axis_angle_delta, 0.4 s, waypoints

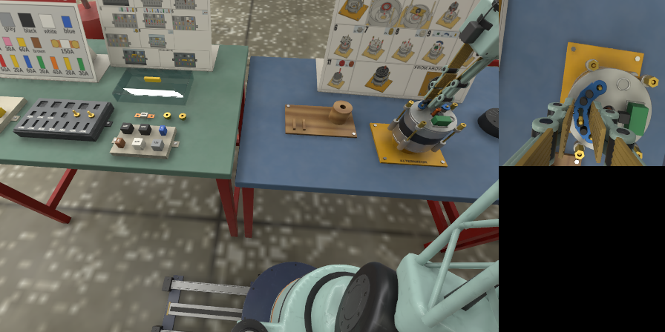R 617 -313 980, 0 0 -100, -100 0 0, 23. Base. Camera 49 215 1443, 53 3 -85, 7 -100 0

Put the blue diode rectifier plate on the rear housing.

position: 0.0 0.0 0.2; rotation: 0.44 -0.89 -0.10 0.2; gripper: 3.8
base: 0.0 0.0 0.0
